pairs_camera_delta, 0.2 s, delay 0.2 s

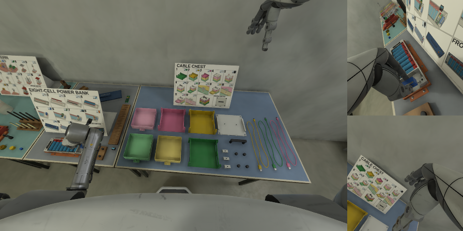R 301 -280 473, 0 57 82, 1 -82 57, 104, tips 9 -10 133, 25 112 135, 7 113 135, -11 113 131. L -535 171 764, 0 57 82, 100 6 -4, 3, tips 16 -36 134, 18 -63 135, 7 -49 68, -11 -46 60. Base. Camera 785, 0 -57 -82

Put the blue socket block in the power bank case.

R: position x=+0 y=+0 z=+0 rotation rx=+0.0 ry=+0.0 rz=+0.0 thumb thumb_x=+0 thumb_y=+0 thumb_z=+0 | L: position x=-1 y=+1 z=+1 rotation rx=-2.0 ry=-1.8 rz=+0.0 grip=-3 thumb thumb_x=+1 thumb_y=-16 thumb_z=-5 index index_x=+2 index_y=+15 index_z=-6 middle middle_x=+0 middle_y=+1 middle_z=+0 ring ring_x=+0 ring_y=+0 ring_z=+0 | base forward=+0 left=+0 turn_left=+0.0
